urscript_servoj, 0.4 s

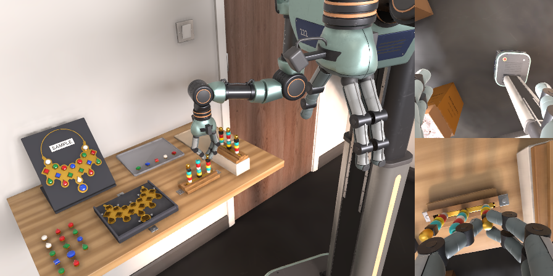R joints -6 1 106 1 -100 169, 383 -239 97, 0 0 -100, -98 -20 0, 3, tips 0 -10 145, 12 11 146, -12 10 146. L joints 16 99 128 -73 97 -52, 349 385 495, 0 0 -100, 0 -100 0, 126, tips 0 75 145, 12 -74 147, -12 -74 147. Torso joints 896. Base. Camera 630 745 739, -22 -84 -49, -95 29 -8
servoj([-0.1047, 0.0123, 1.8584, 0.0155, -1.7523, 2.9471]) # right
rq_move(249) # right
set_thumb([0.000, -0.010, 0.145]) # right
set_index([0.012, 0.011, 0.146]) # right
set_middle([-0.012, 0.010, 0.146]) # right
servoj([0.2821, 1.7321, 2.2423, -1.2696, 1.6934, -0.9037]) # left
rq_move(0) # left
set_thumb([0.000, 0.075, 0.145]) # left
set_index([0.012, -0.074, 0.147]) # left
set_middle([-0.012, -0.074, 0.147]) # left
set_torso([0.896])
set_base([0.000, 0.000, 0.0000])

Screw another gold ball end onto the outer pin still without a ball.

servoj([-0.1037, 0.0105, 1.8590, 0.0134, -1.7546, 2.9443]) # right
rq_move(238) # right
set_thumb([0.000, -0.013, 0.145]) # right
set_index([0.012, 0.014, 0.146]) # right
set_middle([-0.012, 0.013, 0.146]) # right
set_base([0.000, 0.000, -0.0003])
